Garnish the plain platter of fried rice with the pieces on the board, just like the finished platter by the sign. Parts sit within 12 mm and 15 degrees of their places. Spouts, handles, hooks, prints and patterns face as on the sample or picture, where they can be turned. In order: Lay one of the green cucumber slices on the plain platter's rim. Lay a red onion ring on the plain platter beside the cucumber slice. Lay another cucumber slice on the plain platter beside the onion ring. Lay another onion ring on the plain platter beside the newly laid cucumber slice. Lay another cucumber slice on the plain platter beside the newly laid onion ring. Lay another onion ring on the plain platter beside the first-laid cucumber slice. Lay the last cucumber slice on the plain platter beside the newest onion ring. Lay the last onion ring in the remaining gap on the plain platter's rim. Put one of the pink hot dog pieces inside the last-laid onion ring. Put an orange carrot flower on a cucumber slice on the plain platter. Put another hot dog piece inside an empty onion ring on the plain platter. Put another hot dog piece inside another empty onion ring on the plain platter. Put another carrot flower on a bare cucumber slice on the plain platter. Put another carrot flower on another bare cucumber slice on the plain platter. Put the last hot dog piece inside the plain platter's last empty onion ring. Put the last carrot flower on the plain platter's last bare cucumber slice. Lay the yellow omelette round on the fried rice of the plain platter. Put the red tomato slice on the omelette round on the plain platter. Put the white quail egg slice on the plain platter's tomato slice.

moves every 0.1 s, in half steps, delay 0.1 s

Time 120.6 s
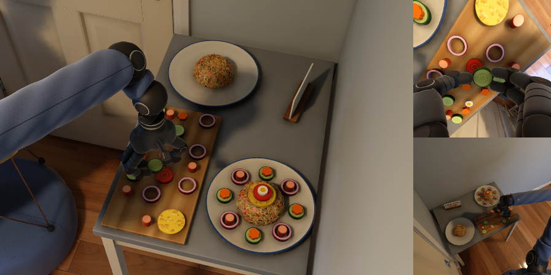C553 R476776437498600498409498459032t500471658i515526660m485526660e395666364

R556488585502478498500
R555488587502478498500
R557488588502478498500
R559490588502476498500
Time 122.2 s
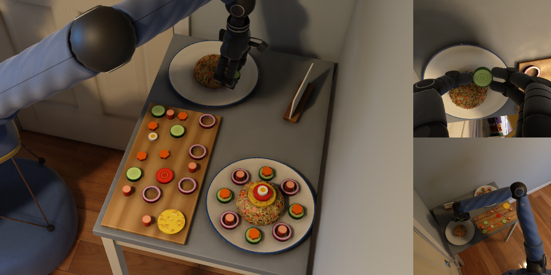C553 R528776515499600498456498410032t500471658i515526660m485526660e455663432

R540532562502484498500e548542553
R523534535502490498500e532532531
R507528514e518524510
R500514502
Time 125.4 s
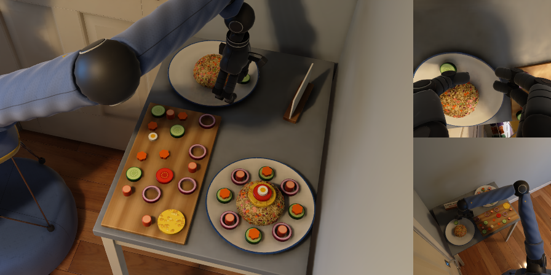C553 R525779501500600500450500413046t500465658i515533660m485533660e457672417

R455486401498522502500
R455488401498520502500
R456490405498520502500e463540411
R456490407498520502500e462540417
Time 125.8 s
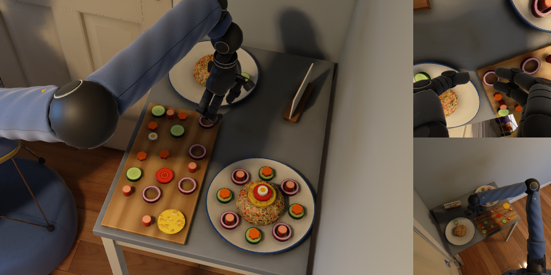C553 R516777480500600500438499422046t500465658i515533660m485533660e448676396

R460492410498518502500e453522429
R462492419498518502500e448504444
R463494423498518502500e445496450
R463496421498516502500e440492455
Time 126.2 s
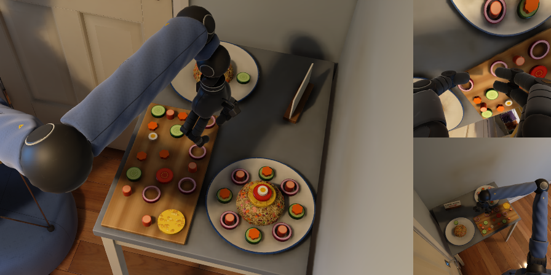C553 R507775459499600500426500433046t500465658i515533660m485533660e434682376

R464498419498516502500e432478463
R464498419498518500500e422462474
R462498419498518500500e414448482
R463504423498516500500e416444493
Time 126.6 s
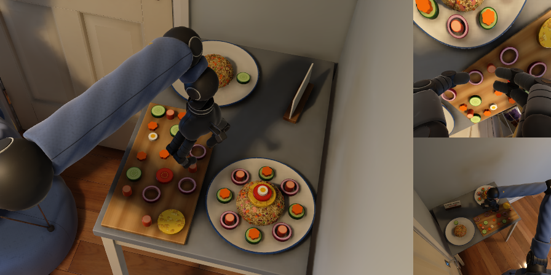C553 R501776443499600500419499441046t500465658i515533660m485533660e422678369

R467512432498514500500e427444505
R479518453498510500500e453458511
R490522480e483478511
R496518497e502492509
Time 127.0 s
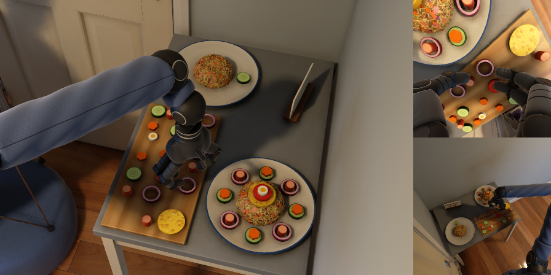C553 R495778429499600499413499450046t500465658i515533660m485534660e406666369

R498506502500500500500e505498505
hold
hold
hold
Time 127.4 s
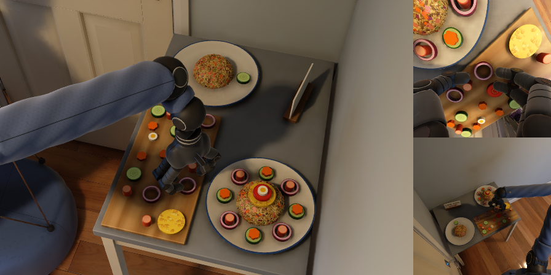C553 R494781429499600499413499450046t500465658i515533660m485534660e405664371

hold
R496520501t500498503i500503503m500503503
R496542501
R496542499t500498502
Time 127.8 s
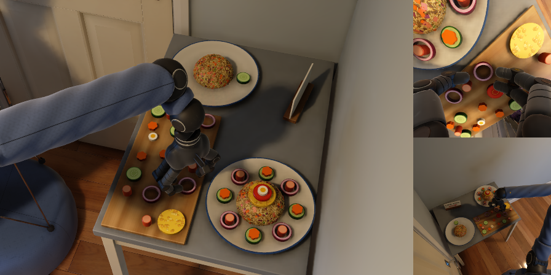C553 R494784429499600499413499450049t500464660i515535662m485535662e406665370

R496524499
R496508501
Rt500500499
hold
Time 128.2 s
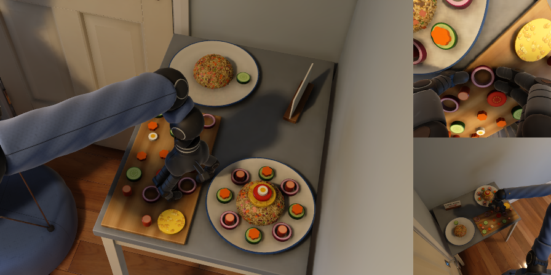C553 R494789429499600499413499450051t500462661i515536662m485536662e408669368

R500500502t500500501
Rt500504498i500496498m500496498
R498502502t500505498i500495498m500495498
R498506502
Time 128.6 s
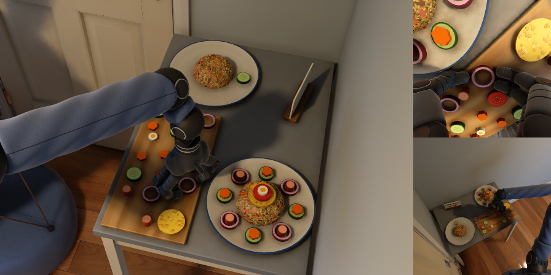C553 R494790429499600499413498450047t500465660i515534661m485534661e409669369

Ri500496499m500496499
Ri500495500m500495500
Rt500496501i500495500m500499500
Rt500505500i500500499
Rt500507499i500500499m500499500
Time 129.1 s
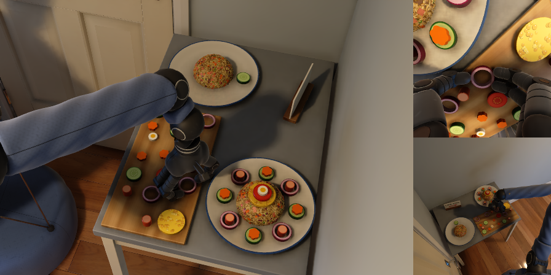C553 R494790429499600499413498450041t500466658i515530660m485530660e409669368

hold
Ri500498500
hold
hold
hold
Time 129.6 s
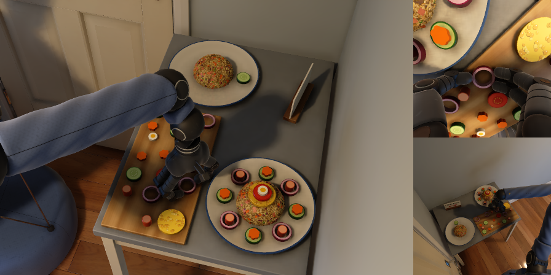C553 R494790429499600499413499450039t500470658i515531660m485531660e409669368

R498492500
R498480502
R503464517500506500500
R507452534500512500500
R518450559500520500500t500502499i500497499m500497499
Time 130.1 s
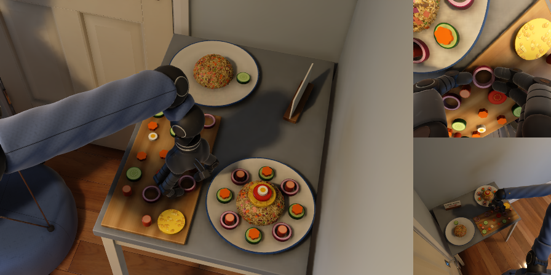C553 R494787430499600499413499452039t500470658i515531660m485532660e408668369

R524454581500528500500
R530462592500532500500
R531468596502534500500
R531474596502534500500
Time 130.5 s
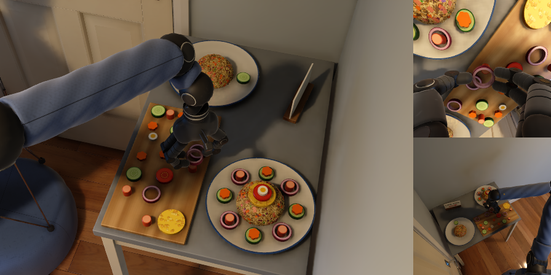C553 R501777448499600499404498472039t500470658i515531660m485531660e420662382

R531478598502534500500
R531482598502534498500
R531482598502534498500
R531484598502536498500
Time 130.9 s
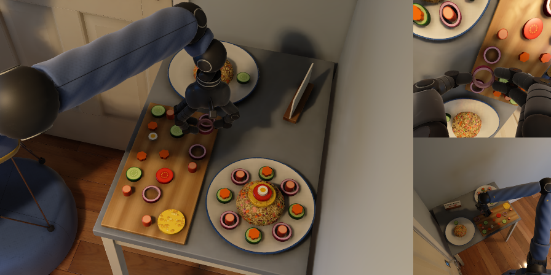C553 R507773467498600499400498495039t500470658i515531660m485531660e429659393

R533488599502536500500
R533490599502534500500
R532492601502534498500e560516566
R533494599502534498500e566530557
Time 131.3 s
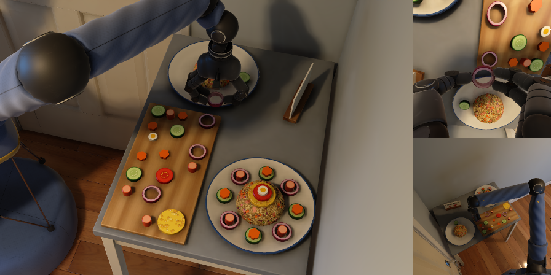C553 R514771488498600499402498521039t500470658i515531660m485531660e440657411

R533498597502536498500e560524566
R531500596502536498500e550514576
R528500600500534498500e544512581
R531504598500534498500e548520582
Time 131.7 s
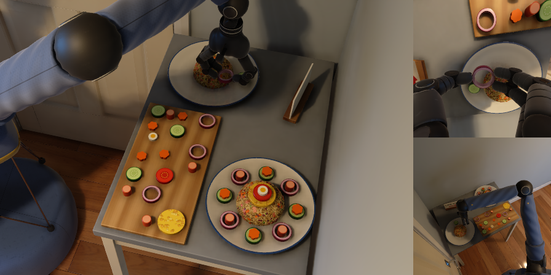C553 R522771510498600500411498546039t500470658i515531660m485531660e451660427

R533510599502534498500e559542571
R531520596502534498500e559548569
R529530588502532500500
R522538572502524500500
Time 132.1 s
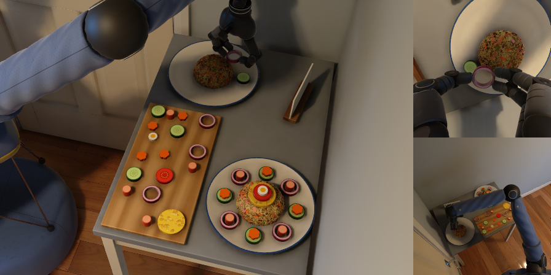C553 R529774531499600500426499567038t500470658i515531660m485531660e462666444

R513542548502516498500
R506538520
R499528504
R498512500
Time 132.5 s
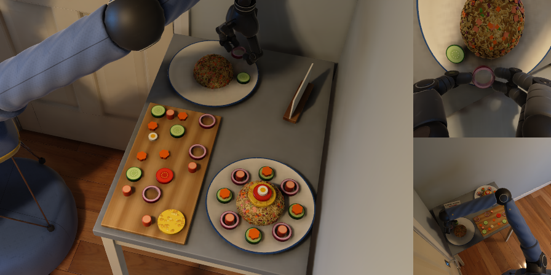C553 R533783542499600500436499577038t500470658i515531660m485531660e468672454

hold
hold
hold
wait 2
R496496499
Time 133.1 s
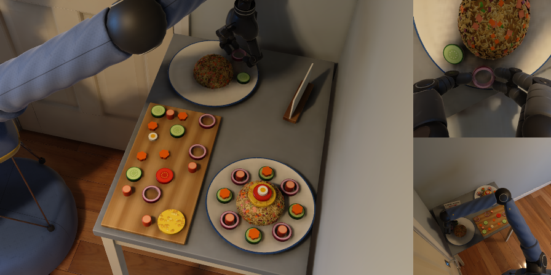C553 R533785542499600501436498576038t500470658i515531660m485531660e468673453

hold
R496496499
hold
hold
R499512496
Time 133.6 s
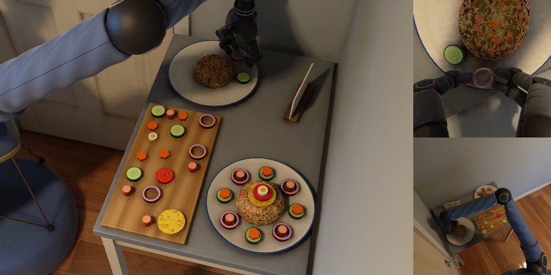C553 R533785542499600501436498576038t500470658i515531660m485531660e468672453

R501528494
R501530496
R498522500
hold
